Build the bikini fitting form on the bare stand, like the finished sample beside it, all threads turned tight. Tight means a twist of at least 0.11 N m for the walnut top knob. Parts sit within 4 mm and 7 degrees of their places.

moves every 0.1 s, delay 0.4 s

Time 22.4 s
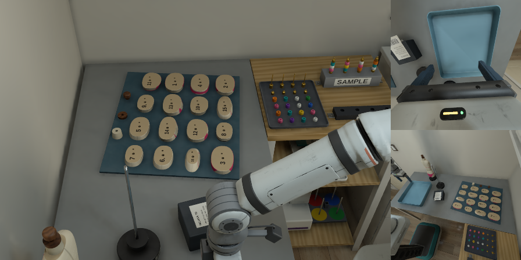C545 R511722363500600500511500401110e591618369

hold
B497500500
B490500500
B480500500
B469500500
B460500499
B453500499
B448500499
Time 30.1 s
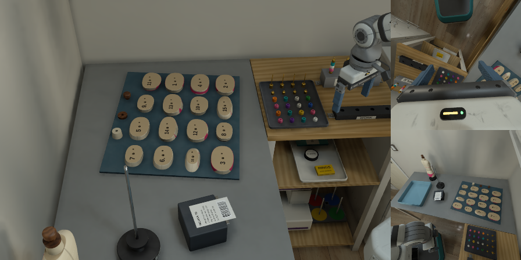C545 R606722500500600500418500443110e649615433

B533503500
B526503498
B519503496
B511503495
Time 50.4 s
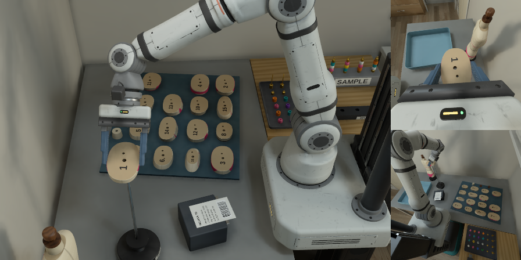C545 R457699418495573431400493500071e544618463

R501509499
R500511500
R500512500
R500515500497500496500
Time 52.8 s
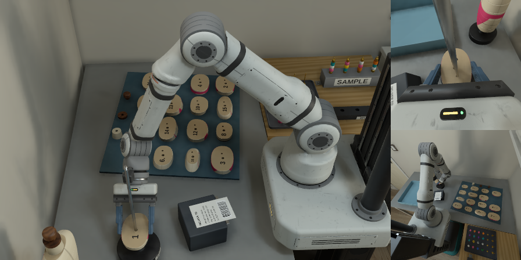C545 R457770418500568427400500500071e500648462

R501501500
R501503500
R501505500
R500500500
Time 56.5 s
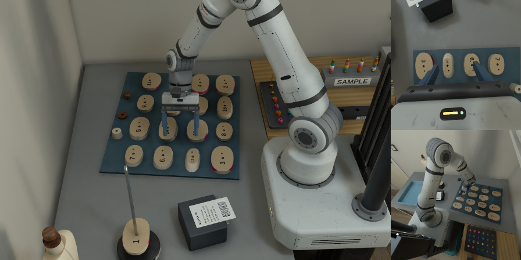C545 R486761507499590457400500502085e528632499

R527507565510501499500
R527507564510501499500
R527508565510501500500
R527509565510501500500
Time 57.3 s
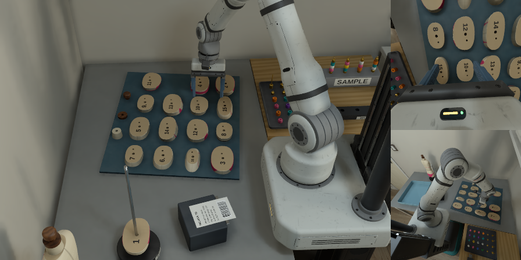C545 R508765559499598481400500505085e540636518

R520518550508501500500
R515522538506501499500
R508522522504500499500
R503518510
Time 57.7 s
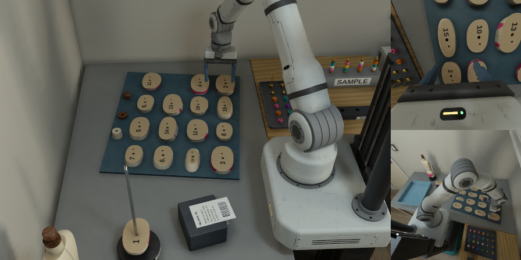C545 R520769585500600493400500506085e545643529

R500510503
R500504500
hold
hold
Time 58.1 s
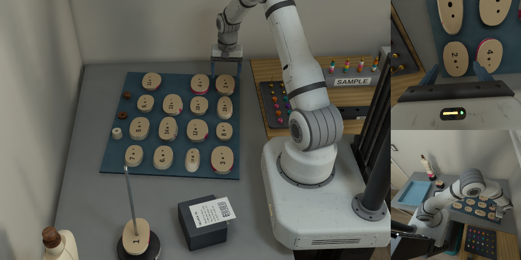C545 R525777599500600499400500506085e547651538

R500506499500500500497
R499513498
R499517499
R500517500
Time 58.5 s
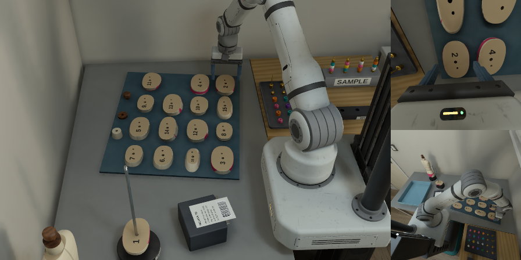C545 R525779599500600500400500506085e547653539

R500514500
R500511499
R500506500
hold
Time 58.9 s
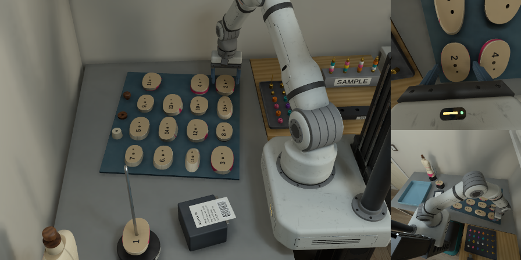C545 R525784598500600500400500506082e546655541

hold
R500500499500501500479
hold
R500500500
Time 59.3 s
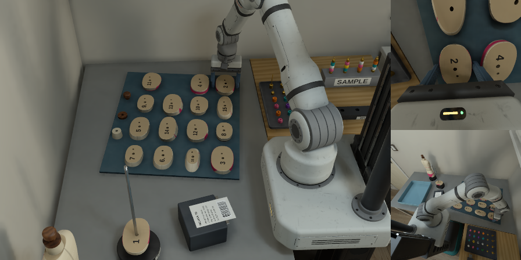C545 R525788598500600500400500506082e545658543

hold
hold
hold
hold
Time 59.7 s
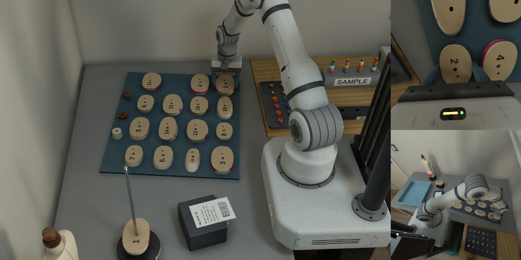C545 R525788598500600500400500507073e545658543

hold
R500488499
R498475497
R493467489500502500500
R486468478500504500500
R476474463500506500500
R468480450500508500500
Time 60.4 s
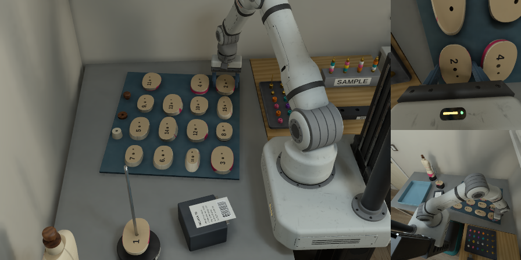C545 R525787598500600500400500507073e546657542

R464484443500510500500
R463485443500511500500
R463485442499510500500
R463486442499510501500
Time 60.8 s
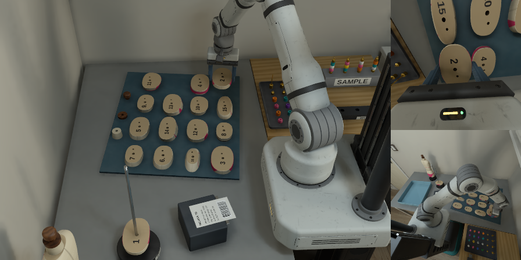C545 R520774590500600500401500512073e544647533

R463487442500510501500
R463489442500510500500
R463490441499510500500
R463491441499510500500
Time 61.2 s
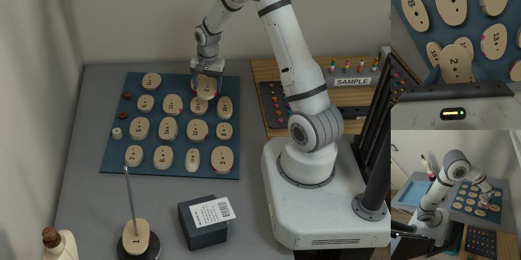C545 R505768566501600501404500526073e538637518

R463492441499510500500
R462494441499509500500
R462497441500509501500
R462499440500509501500
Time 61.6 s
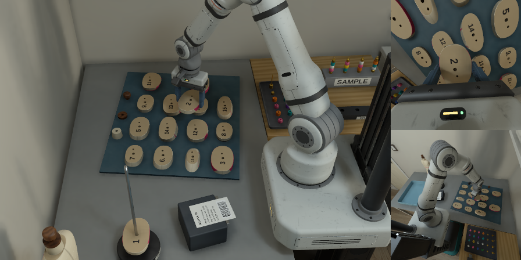C545 R490763543501600501408500540073e532632504

R463501440499509500500
R463504440499509500500
R463509441499508501500
R464514441500508501500
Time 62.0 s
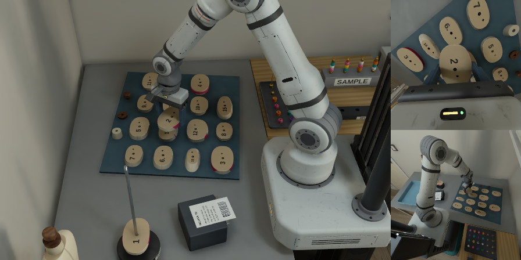C545 R475761519501600501414500552073e526630491

R465520443500507500500
R467526446499506500500
R473532455499504501500
R480535467499503501500
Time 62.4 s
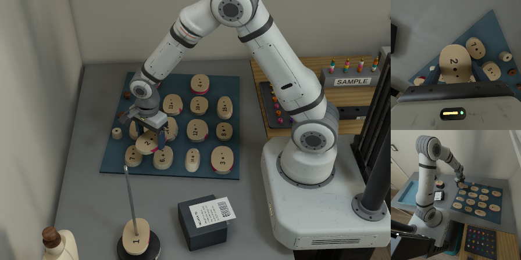C545 R460762494500600501422500562073e518633479

R487536479
R492535488
R497528495
R499520499
